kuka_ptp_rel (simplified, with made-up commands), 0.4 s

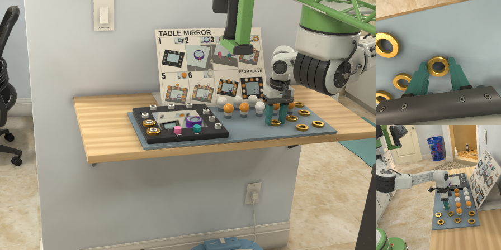R joints 67 92 -111 124 79 -71 58, 756 -120 25, 0 0 -100, 0 100 0, 41. Torso joints 420. Base. Camera -710 668 730, 87 -28 -41, -28 -96 5

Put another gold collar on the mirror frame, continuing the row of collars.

PTP_REL {A1 -5.23, A2 3.76, A3 5.31, A4 2.44, A5 5.70, A6 -2.44, A7 6.17}
GRIP(1.5)
SET_torso({t1 -2.7})
